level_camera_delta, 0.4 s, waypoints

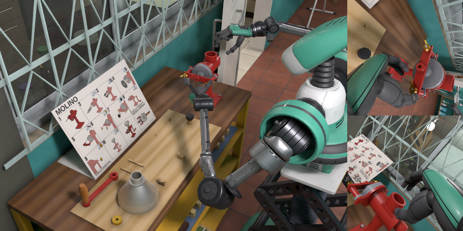R 212 740 1416, -60 80 -3, -80 -60 -5, 50, tips 15 15 124, 24 79 125, 6 80 125, -10 40 66, -21 39 59. L 131 850 1278, 49 0 87, 61 -71 -35, 52, tips 20 -12 125, 23 -79 126, 7 -79 125, -10 -40 66, -22 -39 60. Base. Camera 1024, 0 62 79, 100 0 0

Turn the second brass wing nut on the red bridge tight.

R500500500500500500501t500500500i500500500m500500500r500500500l500500500 L501502499500500500501t492500499i500500500m500500500r500500500l500500500 B500500500
